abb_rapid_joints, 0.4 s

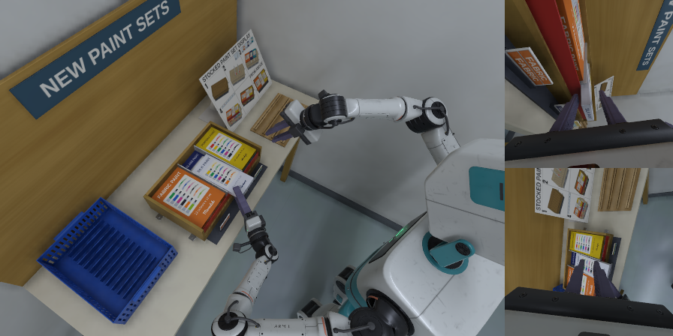R joints 114 10 -91 72 -92 74 -46, 615 39 327, 53 21 -82, -76 -30 -57, 22. L joints 70 53 -114 110 -47 -58 39, 599 196 101, 97 -23 -5, 6 3 100, 51. Torso joints 394. Base. Camera 228 473 1057, 38 -35 -85, -61 -79 5
T_ROB_R: MoveAbsJ [113.7,9.7,-91.3,72.5,-92.1,73.6,-45.9], vmax, fine, tool0;
T_ROB_R: g_MoveTo 21.8;
T_ROB_L: MoveAbsJ [69.8,53.4,-113.8,109.6,-46.7,-58.0,38.5], vmax, fine, tool0;
T_ROB_L: g_MoveTo 50.5;
Set_torso [394.0];
Set_base [0.0,0.0,0.0];

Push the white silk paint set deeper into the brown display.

T_ROB_R: MoveAbsJ [113.7,9.7,-91.3,72.4,-92.1,73.6,-46.0], vmax, fine, tool0;
T_ROB_L: MoveAbsJ [69.4,51.6,-114.8,119.4,-41.6,-66.9,30.6], vmax, fine, tool0;
